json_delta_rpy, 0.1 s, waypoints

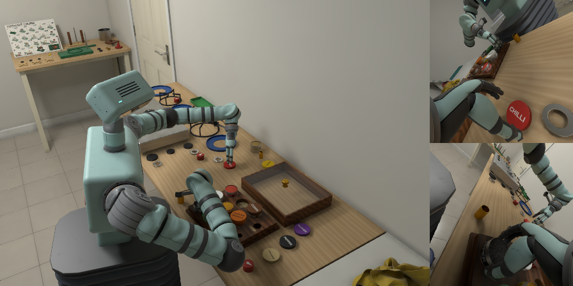R 299 71 48, 1 -1 -100, 25 97 0, 51, tips 12 7 105, 20 71 105, 5 70 105. L 499 354 52, 0 0 -100, 26 97 0, 70, tips 12 2 105, 20 -80 106, 6 -80 105. Base. Camera 117 -1016 969, 19 84 -51, 97 -25 -4

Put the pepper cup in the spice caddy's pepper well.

{"right": {"position": {"x": 0.3, "y": -0.6, "z": 0.4}, "rotation": {"roll": 0.1, "pitch": 0.3, "yaw": -0.7}, "grip": 0.78, "thumb": {"thumb_x": 0.0, "thumb_y": -5.0, "thumb_z": 0.0}, "index": {"index_x": 0.0, "index_y": 4.9, "index_z": 0.0}, "middle": {"middle_x": 0.0, "middle_y": 6.0, "middle_z": 0.0}}, "left": {"position": {"x": 0.3, "y": -0.3, "z": 0.6}, "rotation": {"roll": 0.0, "pitch": -0.1, "yaw": -0.5}, "thumb": {"thumb_x": 0.1, "thumb_y": 0.0, "thumb_z": 0.0}, "index": {"index_x": 0.2, "index_y": 0.5, "index_z": 0.0}, "middle": {"middle_x": 0.0, "middle_y": -0.2, "middle_z": 0.0}}, "base": {"forward": 0.0, "left": 0.1, "turn_left": 0.0}}
